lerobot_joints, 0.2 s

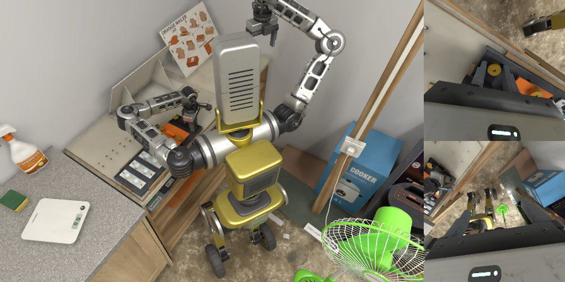R joints 164 43 -122 89 -39 115 -137, 317 -250 438, 0 0 -100, 0 -100 0, 110. L joints 95 25 -102 108 -88 80 -50, 387 53 53, 0 0 -100, -74 67 0, 33. Torso joints 377. Base. Camera -504 320 1088, 58 -23 -78, -43 -90 -6
{"right_j1.pos": 164.4, "right_j2.pos": 43.0, "right_j3.pos": -121.5, "right_j4.pos": 89.2, "right_j5.pos": -39.4, "right_j6.pos": 115.4, "right_j7.pos": -137.2, "right_grip.pos": 100, "left_j1.pos": 95.4, "left_j2.pos": 24.9, "left_j3.pos": -101.8, "left_j4.pos": 107.5, "left_j5.pos": -88.2, "left_j6.pos": 79.7, "left_j7.pos": -50.2, "left_grip.pos": 30, "t1.pos": 377.5, "forward.pos": 0.0, "left.pos": 0.0, "turn_left.pos": 0.0}

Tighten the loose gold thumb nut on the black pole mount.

{"right_j1.pos": 164.4, "right_j2.pos": 42.9, "right_j3.pos": -121.5, "right_j4.pos": 88.9, "right_j5.pos": -39.3, "right_j6.pos": 115.6, "right_j7.pos": -137.3, "right_grip.pos": 100, "left_j1.pos": 96.9, "left_j2.pos": 25.0, "left_j3.pos": -103.2, "left_j4.pos": 107.6, "left_j5.pos": -86.9, "left_j6.pos": 78.1, "left_j7.pos": -20.8, "left_grip.pos": 30, "t1.pos": 376.3, "forward.pos": 0.0, "left.pos": 0.0, "turn_left.pos": 0.0}
